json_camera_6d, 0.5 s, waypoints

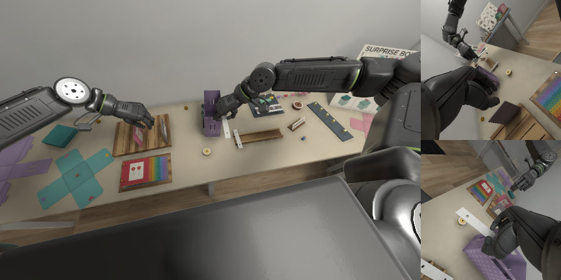R 53 -78 541, -1 39 92, -98 18 -9, 8, tips 14 24 91, 15 53 91, 5 37 53, -8 34 48, -18 35 43. L -232 -50 507, 12 38 92, -99 9 9, 12, tips 13 -27 105, 19 -52 106, 5 -52 105, -9 -34 56, -18 -33 50. Base. Head -12 60. Camera 1419, 0 -50 -87
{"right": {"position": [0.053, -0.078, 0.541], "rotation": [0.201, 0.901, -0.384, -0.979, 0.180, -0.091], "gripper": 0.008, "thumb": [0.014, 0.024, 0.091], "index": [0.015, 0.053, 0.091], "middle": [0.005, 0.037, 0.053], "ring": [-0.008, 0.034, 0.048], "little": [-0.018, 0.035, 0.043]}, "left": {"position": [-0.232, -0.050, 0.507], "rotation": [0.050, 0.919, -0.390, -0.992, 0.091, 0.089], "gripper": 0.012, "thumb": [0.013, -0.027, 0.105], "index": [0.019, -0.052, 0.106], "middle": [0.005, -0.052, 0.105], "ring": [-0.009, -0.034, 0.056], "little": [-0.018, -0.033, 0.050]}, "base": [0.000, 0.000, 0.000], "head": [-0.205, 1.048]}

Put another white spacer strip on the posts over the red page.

{"right": {"position": [-0.013, -0.045, 0.544], "rotation": [0.197, 0.915, -0.351, -0.980, 0.173, -0.097], "gripper": 0.000, "thumb": [0.015, 0.033, 0.087], "index": [0.016, 0.045, 0.088], "middle": [0.005, 0.037, 0.054], "ring": [-0.008, 0.034, 0.048], "little": [-0.018, 0.035, 0.043]}, "left": {"position": [-0.233, -0.050, 0.507], "rotation": [0.050, 0.920, -0.390, -0.992, 0.092, 0.089], "gripper": 0.012, "thumb": [0.012, -0.026, 0.105], "index": [0.019, -0.052, 0.106], "middle": [0.005, -0.051, 0.106], "ring": [-0.009, -0.034, 0.055], "little": [-0.018, -0.032, 0.050]}, "base": [0.000, 0.000, 0.000], "head": [-0.206, 1.047]}
